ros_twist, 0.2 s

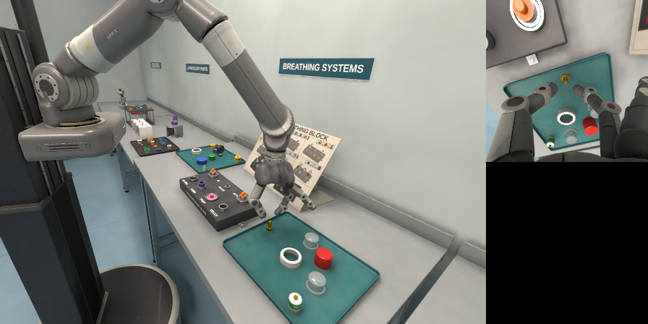R 617 -246 75, 4 0 -100, 100 0 4, 28, tips 0 -30 176, 30 125 157, 0 21 178, -30 124 157. Base. Camera 355 -786 487, 26 88 -39, 96 -27 4

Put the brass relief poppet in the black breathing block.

twist: {linear: {x: -0.001, y: -0.002, z: -0.038}, angular: {x: 0.00, y: 0.00, z: 0.00}}
gripper: {position: 0.024}
thumb: {thumb_x: 0.000, thumb_y: 0.036, thumb_z: 0.000}
index: {index_x: 0.000, index_y: 0.000, index_z: -0.005}
middle: {middle_x: 0.000, middle_y: 0.011, middle_z: 0.000}
ring: {ring_x: 0.000, ring_y: 0.001, ring_z: 0.002}
cmd_vel: {linear: {x: 0.000, y: 0.000}, angular: {z: 0.00}}
